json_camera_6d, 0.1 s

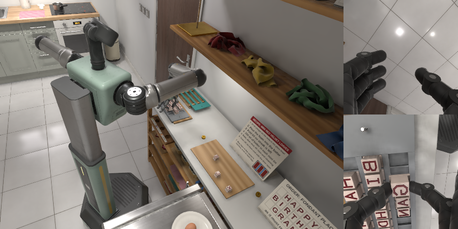R -10 -54 1596, -11 76 64, -89 21 -40, 17, tips 0 -19 143, 23 85 143, 0 16 145, -23 85 142. L -796 -222 1869, -7 76 65, -87 -36 33, 40, tips 0 29 145, 23 -28 147, 0 -28 147, -23 -28 147. Base. Camera 1104, 6 -75 -66
{"right": {"position": [-0.010, -0.054, 1.596], "rotation": [0.437, 0.611, -0.660, -0.893, 0.207, -0.399], "gripper": 0.017, "thumb": [0.000, -0.019, 0.143], "index": [0.023, 0.085, 0.143], "middle": [0.000, 0.016, 0.145], "ring": [-0.023, 0.085, 0.142]}, "left": {"position": [-0.796, -0.222, 1.869], "rotation": [-0.484, 0.544, -0.685, -0.872, -0.364, 0.326], "gripper": 0.040, "thumb": [0.000, 0.029, 0.145], "index": [0.023, -0.028, 0.147], "middle": [0.000, -0.028, 0.147], "ring": [-0.023, -0.028, 0.147]}, "base": [0.000, 0.000, 0.000]}

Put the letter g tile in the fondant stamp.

{"right": {"position": [-0.011, -0.053, 1.597], "rotation": [0.436, 0.620, -0.653, -0.894, 0.216, -0.393], "gripper": 0.003, "thumb": [0.000, 0.002, 0.134], "index": [0.023, 0.089, 0.139], "middle": [0.000, -0.015, 0.129], "ring": [-0.023, 0.085, 0.142]}, "left": {"position": [-0.796, -0.222, 1.869], "rotation": [-0.484, 0.544, -0.686, -0.872, -0.364, 0.327], "gripper": 0.040, "thumb": [0.000, 0.029, 0.145], "index": [0.023, -0.027, 0.147], "middle": [0.000, -0.027, 0.147], "ring": [-0.023, -0.027, 0.147]}, "base": [0.000, 0.000, 0.000]}
